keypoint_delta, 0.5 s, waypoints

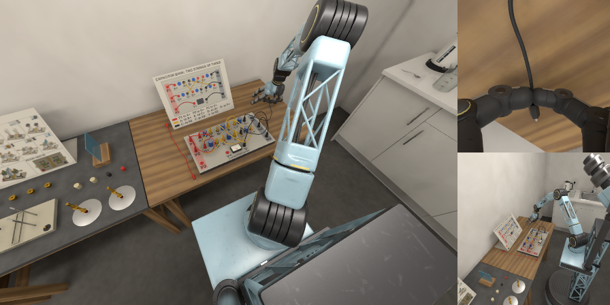R 267 748 909, -3 98 21, -98 -7 18, 0, tips 0 -13 157, 30 108 170, 0 7 160, -30 107 170. Base. Camera 789, 0 83 56, 100 0 0

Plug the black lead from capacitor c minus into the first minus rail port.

R500480498504500498495500500t500508496i500495503m500488493r500490506 B500500500
